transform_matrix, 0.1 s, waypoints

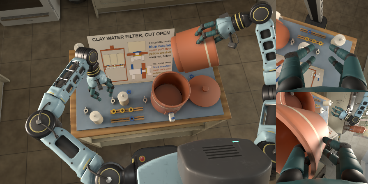R 556 -144 1222, 5 77 -64, -3 64 76, 1, tips 19 -9 130, 19 8 129, -19 7 129, -19 -9 131. L 434 279 1024, -43 -13 -89, -30 95 0, 36, tips 18 26 131, 19 -27 131, -19 -26 131, -19 26 131. Base. Camera 116 150 1941, 32 -3 -95, -11 -99 0
right matrix: -0.998 -0.029 0.048 0.556 0.018 0.643 0.765 -0.144 -0.053 0.765 -0.642 1.222; gripper: 0.001; thumb: 0.019 -0.009 0.130; index: 0.019 0.008 0.129; middle: -0.019 0.007 0.129; ring: -0.019 -0.009 0.131
left matrix: -0.852 -0.299 -0.429 0.434 -0.268 0.954 -0.134 0.279 0.449 0.001 -0.893 1.024; gripper: 0.036; thumb: 0.018 0.026 0.131; index: 0.019 -0.027 0.131; middle: -0.019 -0.026 0.131; ring: -0.019 0.026 0.131
base: 0.000 0.000 0.000

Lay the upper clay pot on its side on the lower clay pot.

right matrix: -0.988 0.015 0.152 0.541 0.145 0.404 0.903 -0.119 -0.048 0.915 -0.401 1.263; gripper: 0.000; thumb: 0.019 0.009 0.120; index: 0.018 -0.020 0.110; middle: -0.020 -0.017 0.113; ring: -0.020 0.024 0.108
left matrix: -0.850 -0.299 -0.434 0.433 -0.267 0.954 -0.134 0.279 0.455 0.002 -0.891 1.024; ring: -0.019 0.027 0.131
